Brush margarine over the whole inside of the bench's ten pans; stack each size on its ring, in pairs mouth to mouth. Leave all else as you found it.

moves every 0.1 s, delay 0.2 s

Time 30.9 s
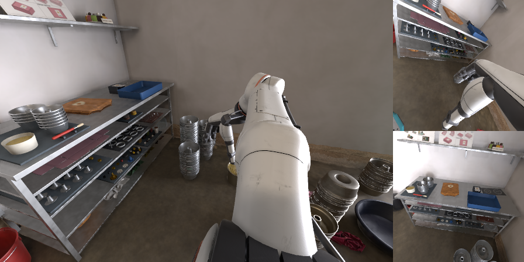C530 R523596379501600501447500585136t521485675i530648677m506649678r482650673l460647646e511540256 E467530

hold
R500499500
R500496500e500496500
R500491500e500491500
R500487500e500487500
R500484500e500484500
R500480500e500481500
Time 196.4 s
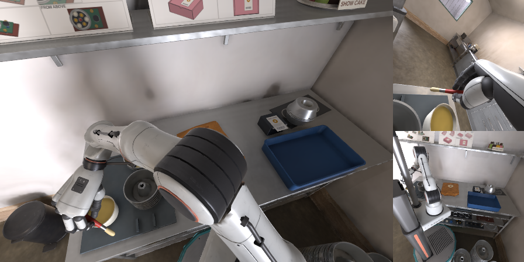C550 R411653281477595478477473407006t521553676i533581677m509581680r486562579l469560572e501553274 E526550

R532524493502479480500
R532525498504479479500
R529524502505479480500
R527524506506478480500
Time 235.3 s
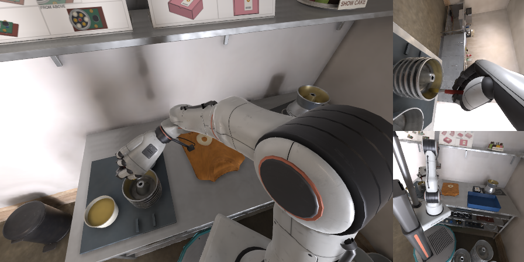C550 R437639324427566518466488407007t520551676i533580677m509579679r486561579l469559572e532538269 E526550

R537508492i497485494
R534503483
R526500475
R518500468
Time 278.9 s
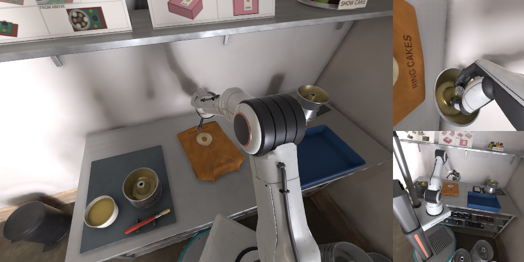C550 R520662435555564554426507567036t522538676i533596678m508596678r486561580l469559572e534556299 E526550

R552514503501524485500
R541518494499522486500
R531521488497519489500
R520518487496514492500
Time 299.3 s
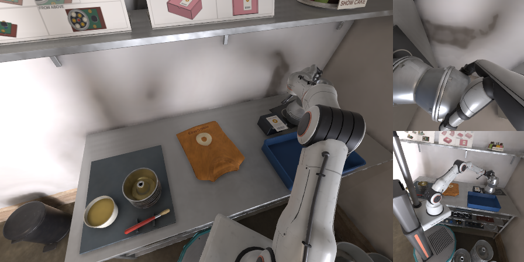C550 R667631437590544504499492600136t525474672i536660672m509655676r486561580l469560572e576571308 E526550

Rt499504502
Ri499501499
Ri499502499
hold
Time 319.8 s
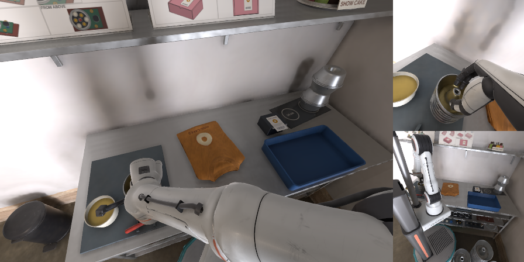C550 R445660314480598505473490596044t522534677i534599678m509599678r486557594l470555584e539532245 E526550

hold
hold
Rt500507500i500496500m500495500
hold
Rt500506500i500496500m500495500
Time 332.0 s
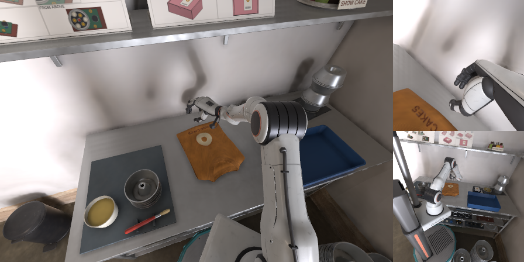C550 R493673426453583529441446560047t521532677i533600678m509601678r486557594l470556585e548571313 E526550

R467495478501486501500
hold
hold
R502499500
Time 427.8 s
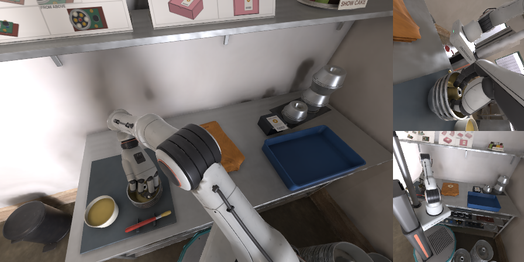C550 R446670314482593467571489430039t521534677i534594678m509594678r486557594l470555585e498568290 E526550

Ri499499500m500495500
Rm500495500
Rt500503500i499498500m500499500
Rt501514497i499492498m500496498r500500498l500501498
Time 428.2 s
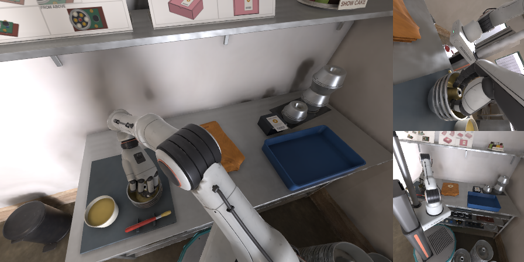C550 R446670314482593467571489430033t521533677i534589678m509586678r486557594l470555585e498568290 E526550

Rt502524495i499488497m499492496r500500496l501500496
Rt502524494i499488496m499490495r500500496l501501496
Rt502524494i498486496m499489495r500500496l501501496
R501493500t505525493i497484495m500489495r500500496l501501496
R501480500t506528492i497483494m500488495r500501496
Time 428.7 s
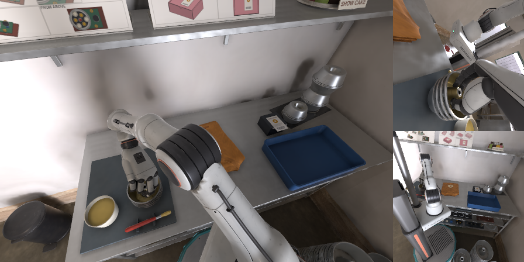C550 R446670314482593467571490430027t519538676i534588678m508584677r486557590l470556581e498568290 E526550

R503469501500501500500t506525493m500491496r500501496l500501497
R505465503500502500500t504519495i497485495m500495498r500501496l500501497
R512469510500506499500t504522494i497484495m499495498r500501496l500501497
R522475520501513498500t504526493i496483494m499493497r500501496l500501497
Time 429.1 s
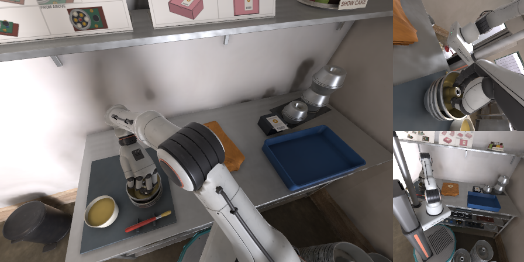C550 R447663315482593468571490430023t520540676i535587678m509580676r486557585l470557577e500564288 E526550

R536482530502520496500t504529491i496481493m499492496r500501497
R546486537502525495500m500492497r499502498l500501498
R551488538501527495500i497480493l500501499
R554490538501528495500r499502499
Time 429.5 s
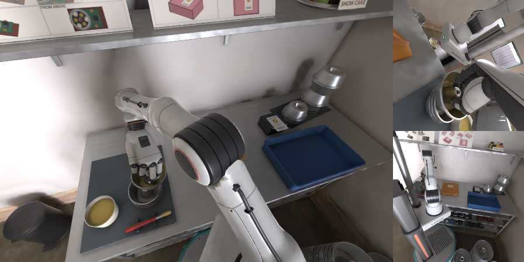C550 R456652323479594474556489418022t521540676i534588679m508580676r486558581l469559573e508559289 E526550

R553492536502528494500
R552493534502528493500
R553494533502528493500
R554495533503527494500
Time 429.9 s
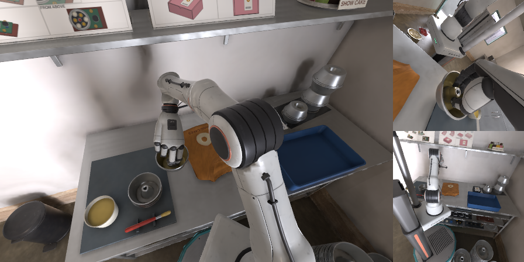C550 R478648340478596485517488402022t520540676i535588679m509580676r485560579l469560572e523554294 E526550

R554497534503528494500
R552499534503528493500
R552500534503528493500
R553500533503528494500
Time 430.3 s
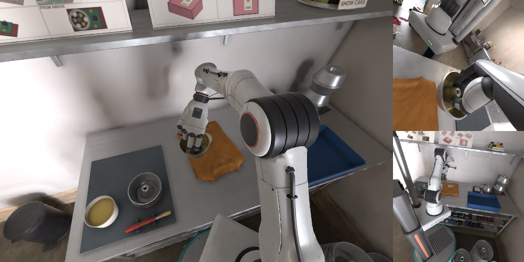C550 R498647353482598494479490403022t520540676i535588679m509580676r485560579l469560572e537552296 E526550

R554500534503528494500
R554500535504528494500
R553501533504527494500t505528492i496479493m500493497r500501500
R553500533504528494500
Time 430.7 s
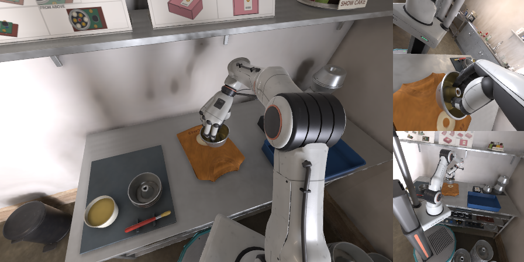C550 R525647371492600503435497424022t520540676i535588679m509580676r485560579l469560572e549554299 E526550

R553499533505528494500
R554499534505528494500
R554498532505527495500
R553498532506528496500
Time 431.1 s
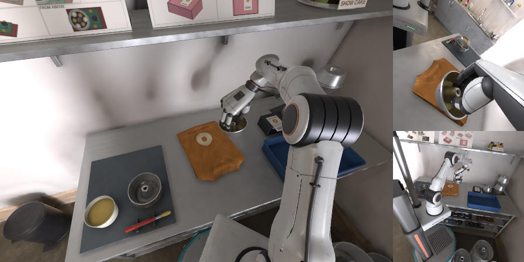C550 R549648386502600508409505459022t521540676i535588679m509580676r486561579l469560572e559556301 E526550

R554496531506528495500
R554496530506528495500
R553496530506528496500
R553496529506528496500
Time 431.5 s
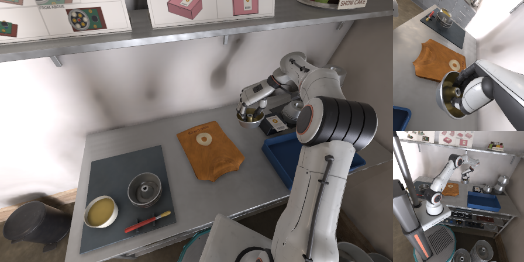C550 R570648398511599509401511495022t521540676i535588679m509580676r486561579l469560572e568560302 E526550

R555496529507528496500
R554496528507527496500t505528491i495478491
R555497527507528496500
R554499526508528496500
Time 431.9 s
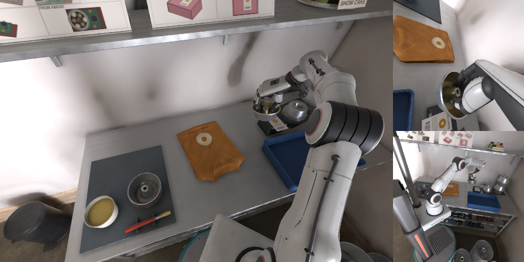C550 R598647412520598508411515543022t521540676i535588679m509580676r486561579l469560572e576565303 E526550

R555499526508528496500
R556499526509527496500t505528491m499494497
R557501525510527497500
R557501524511527497500
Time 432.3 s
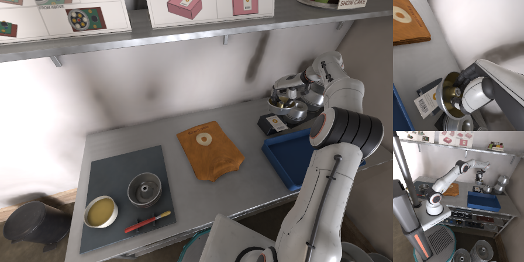C550 R623646423526596506438512577022t521540676i534588678m509580676r486561579l469560572e583572305 E526550

R553500522512524497500
R547499519512521497500
R536498515510516497500
R526498511508512497500
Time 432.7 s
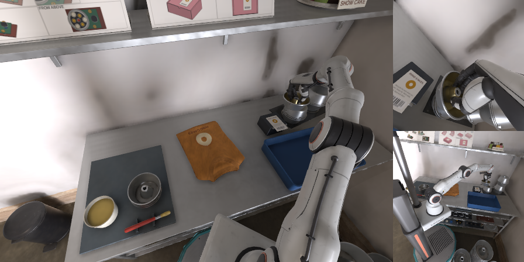C550 R648647433530595507474501597022t521540676i534588678m508579676r486561579l469560572e589582308 E526550

R515498508506507497500
R505498504504503498500m500495498
hold
hold
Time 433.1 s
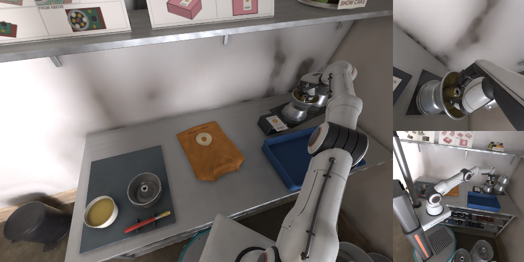C550 R661647437534594511493491599022t521540676i534588678m508579676r486561579l469560572e592588309 E526550

hold
hold
hold
hold
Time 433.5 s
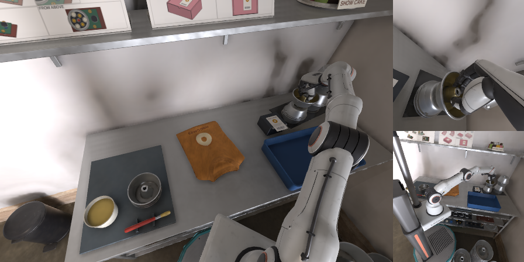C550 R661647438535593512494490599022t521540676i534588678m509580676r486561579l469560572e592587309 E526550

hold
R498498499
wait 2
R499499498
hold
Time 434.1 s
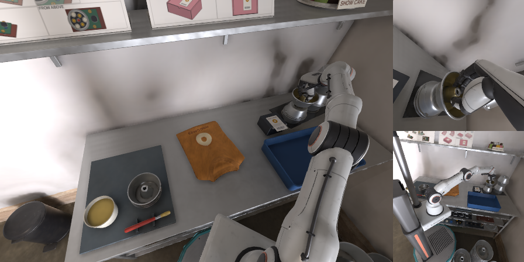C550 R661647438535593512493490599022t521540676i534588678m509580676r486561579l469560572e591587309 E526550

R500499499
R502505501499500501500
R503512502497500502500
R502514501t504528491i496477491m500496498
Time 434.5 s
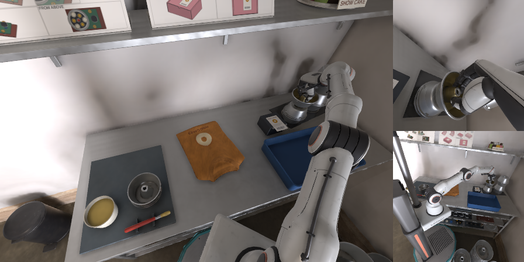C550 R661647438535593512493489599022t521540676i534588678m509580676r486561579l469560572e591586309 E526550

R500509500
R499505498
R499506498
hold
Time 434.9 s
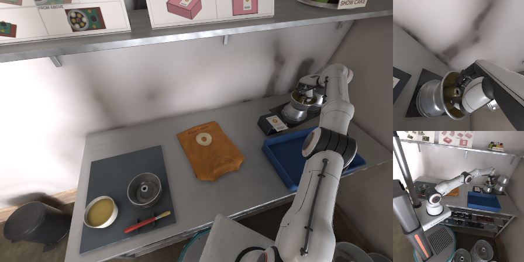C550 R662652439533594509494492599022t521540676i535588678m509580676r486561579l469560572e593596312 E526550

R500501498
R499500498
hold
hold
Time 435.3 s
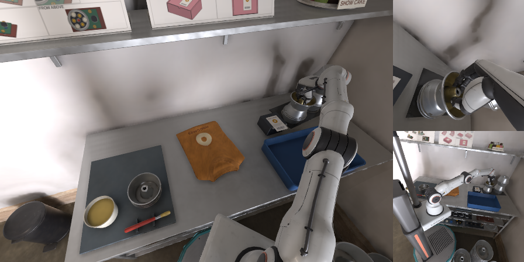C550 R662654439533594510494492599022t521541676i535588678m509580677r486561579l469560572e593596312 E526550

Rt504521494i496482494m500496499
Rt501507498i499494498m500499499
Rt500499500i500501500m500501500
Rt500499500i500501500
Rt500499500i500502500m500502500
Rt500498500i500502500m500503500
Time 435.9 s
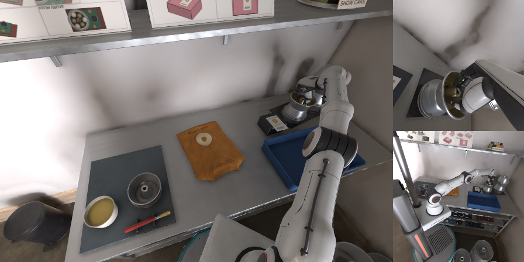C550 R662654439533594510494492599025t520539676i535589679m509581677r486561579l469560572e593595312 E526550

Rt501495500i500507499m500508500r500499502l500499502
Rt501490500i499511499m500517500r500500505
Rt501493501i499509500m500515501r500498505l501497507
Rt500498500i499504500r500497509l502496506
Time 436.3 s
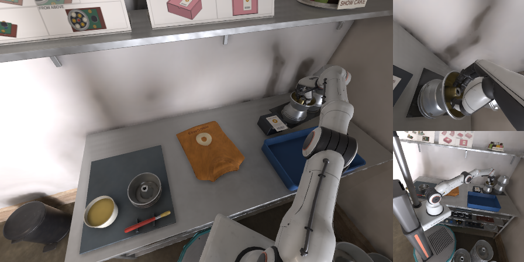C550 R662654439533594510494492599031t520536676i535593678m509586677r486561580l468559572e593595312 E526550

R500497499t500502500l501498507
R500489498502500499500r500499507l501499505
R499480497504500499500t500502500r500500503l500501504
R498474497507500498500r500500502l501500503
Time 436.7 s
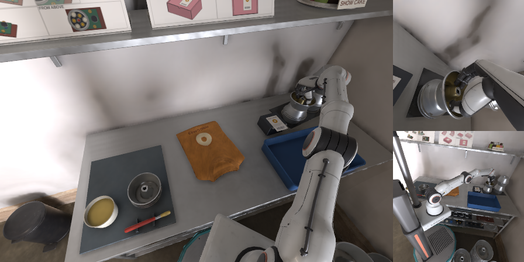C550 R662654439533594510494492599049t521531676i534601678m509600678r486557589l469555580e593596312 E526550

R495477496507499497500r500500501
R483479490502495497500
R469479483497491497500
R455481476491486497500
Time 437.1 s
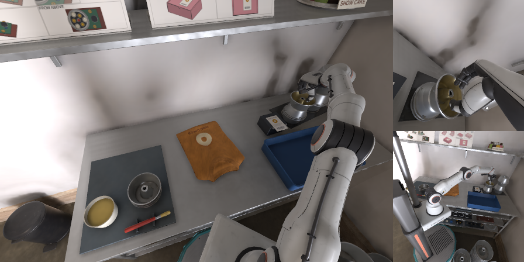C550 R661645439536592518493484598047t521532676i534601678m509600678r486557593l470555585e591582307 E526550

R446485469486483498500
R443489464484481498500
R444492461484481499500
R445495458483481499500
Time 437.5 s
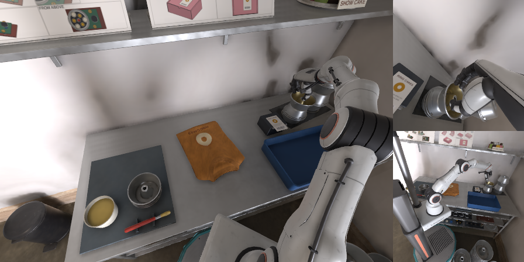C550 R643637430538591515473495596047t521532676i534601678m509600678r486557594l470555585e582564300 E526550

R447498456482481499500
R448502455482480500500
R449506453481480500500
R449508452480480500500
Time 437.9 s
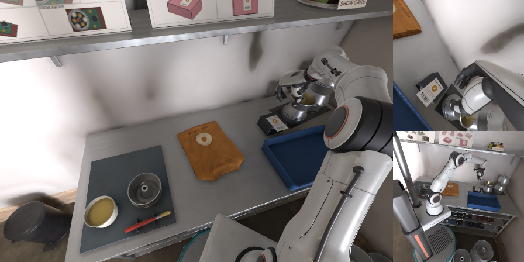C550 R620635412539592505447518583047t521532676i534601678m509600678r486557594l470555585e573552292 E526550

R449510453479479500500
R450511454479479500500
R449511454479479500500
R448510456480480500500
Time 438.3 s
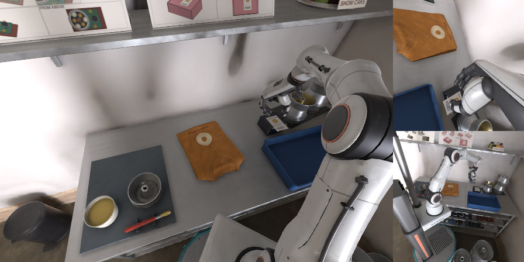C550 R601638395540591495428535560047t521532676i534601678m509600678r486557594l470555585e565547287 E526550

R446510456481480499500
R446510458481480499500
R444509458482480499500
R444507459483480499500
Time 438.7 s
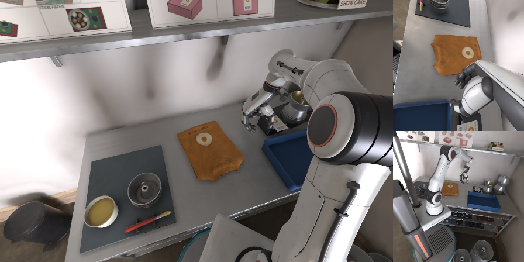C550 R575644373547587483415550518047t521532676i534601678m509600678r486557594l470555585e557544285 E526550

R444505458484481499500
R444505458486482500500
R445504457487482500500
R447503455487482500500
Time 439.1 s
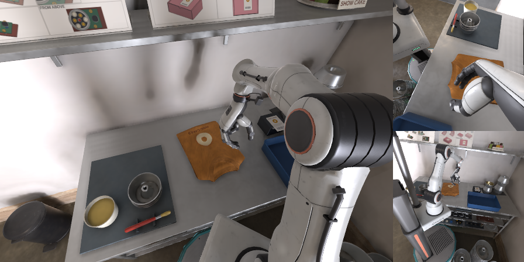C550 R551647355555581479417552480047t521532676i534601678m509600678r486557594l470555585e547543284 E526550

R447503454488482500500
R449503453489483500500
R450503450489483500500
R451503448489482500500
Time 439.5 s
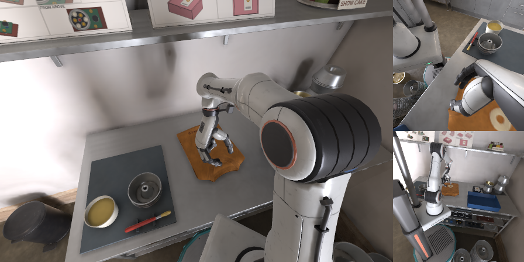C550 R527648337562577482428546448047t521533676i534601678m509600678r486557594l470555585e537542281 E526550

R453503447489482500500
R455504447488482500500
R455505446487481500500
R454506448487479500500
